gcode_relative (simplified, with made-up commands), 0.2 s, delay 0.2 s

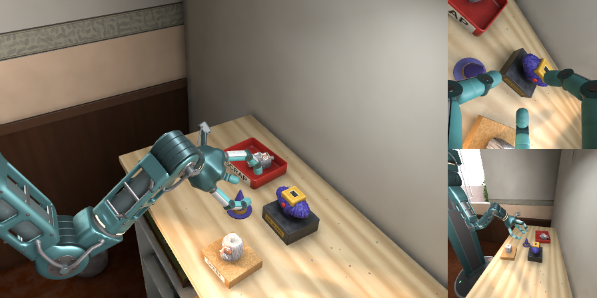R 543 180 130, 77 17 -61, 49 -78 39, 61, tips 0 -39 152, 34 20 152, -34 20 152. Camera 408 -479 752, 10 78 -62, 99 -12 1

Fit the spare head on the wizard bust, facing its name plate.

G91 G1 X-18.2 Y-38.7 Z-4.9 A-0.2 B-0.9 C0.1 S61.3
